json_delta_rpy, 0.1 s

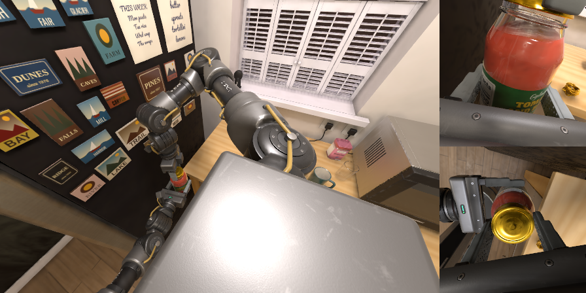R 419 -310 178, 0 0 -100, 45 -89 0, 58. L 420 -319 79, 23 -97 -12, -97 -23 0, 74. Camera 86 -72 730, 30 -61 -73, -90 -44 0

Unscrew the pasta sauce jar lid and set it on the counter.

{"right": {"position": {"x": 0.1, "y": -0.4, "z": -0.1}, "rotation": {"roll": 0.0, "pitch": 0.0, "yaw": 7.5}, "grip": 0.44}, "left": {"grip": 0.58}}
